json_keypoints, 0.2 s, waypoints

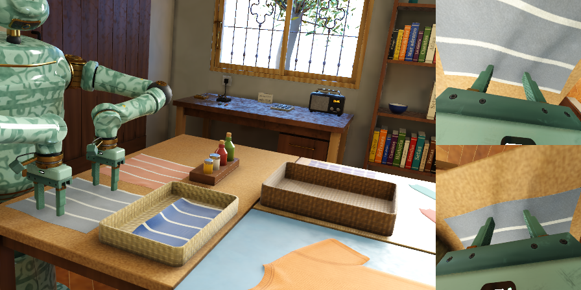R 373 -130 24, 0 0 -100, -100 1 0, 60. L 377 87 25, -1 0 -100, -100 1 1, 60. Base. Camera 1152 -874 505, -38 89 -26, 91 41 8
{"right": {"points": [373.2, -129.9, 144.1, 413.3, -130.1, 24.2, 333.4, -129.2, 24.1]}, "left": {"points": [378.0, 86.4, 144.6, 336.6, 87.5, 25.0, 416.6, 86.4, 24.1]}, "base": [0.0, 0.0, 0.000]}

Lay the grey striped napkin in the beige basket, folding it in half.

{"right": {"points": [373.7, -129.9, 129.7, 413.7, -130.1, 9.7, 333.8, -129.3, 9.7]}, "left": {"points": [376.4, 86.9, 130.1, 337.0, 87.6, 9.9, 417.0, 86.4, 10.3]}, "base": [0.0, -0.3, 0.000]}
